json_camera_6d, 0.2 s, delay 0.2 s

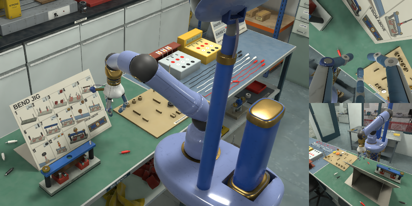R -183 32 1771, -7 80 59, 37 -53 76, 40, tips 0 -29 146, 24 14 146, -24 14 146. Base. Camera 1218, 5 -81 -58
{"arm": {"position": [-0.183, 0.032, 1.771], "rotation": [-0.927, -0.268, 0.263, 0.370, -0.530, 0.763], "gripper": 0.040, "thumb": [0.000, -0.029, 0.146], "index": [0.024, 0.014, 0.146], "middle": [-0.024, 0.014, 0.146]}, "base": [0.000, 0.000, 0.000]}

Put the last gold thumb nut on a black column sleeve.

{"arm": {"position": [-0.184, 0.033, 1.771], "rotation": [-0.929, -0.265, 0.258, 0.364, -0.532, 0.765], "gripper": 0.040, "thumb": [0.000, -0.028, 0.146], "index": [0.025, 0.013, 0.146], "middle": [-0.025, 0.014, 0.146]}, "base": [0.000, -0.016, 0.000]}
